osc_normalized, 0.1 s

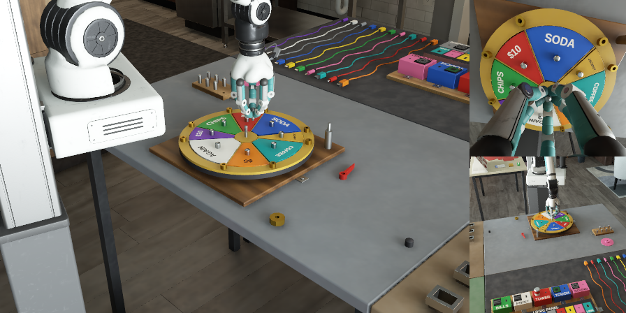R 458 130 103, 1 1 -100, -46 -89 -1, 7, tips 0 -11 146, 11 -4 146, 7 9 146, -7 9 147, -10 -3 146. Base. Camera -122 -1047 725, 36 79 -50, 91 -42 -2

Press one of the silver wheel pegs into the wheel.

[-0.032, -0.163, -0.019, 0.000, 0.000, 0.000, 1.00, 0.000, 0.000, 0.000, 0.000, 0.000, 0.000, 0.000, 0.000, 0.000, 0.000, 0.000, 0.000, 0.000, 0.000, 0.000, 0.000, 0.000, 0.000]
